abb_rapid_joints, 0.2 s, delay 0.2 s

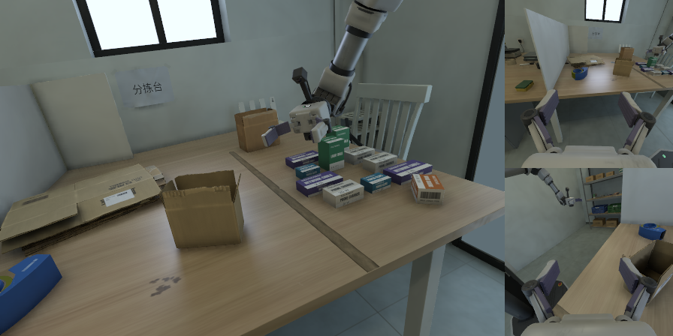R joints 105 48 72 50 -90 37, 525 -408 222, 20 97 -14, 97 -22 -14, 96. L joints 112 43 88 78 -74 21, 609 354 256, 57 -82 -7, -82 -57 0, 96. Torso joints 714. Camera 385 55 369, 40 -83 -38, -91 -38 -13
T_ROB_R: MoveAbsJ [105.1,47.8,72.2,50.0,-90.4,36.6], vmax, fine, tool0;
T_ROB_R: g_MoveTo 96.0;
T_ROB_L: MoveAbsJ [112.1,42.9,88.2,78.1,-74.2,20.5], vmax, fine, tool0;
T_ROB_L: g_MoveTo 96.0;
Set_torso [714.5];

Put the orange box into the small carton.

T_ROB_R: MoveAbsJ [99.3,46.3,60.2,38.6,-101.0,28.6], vmax, fine, tool0;
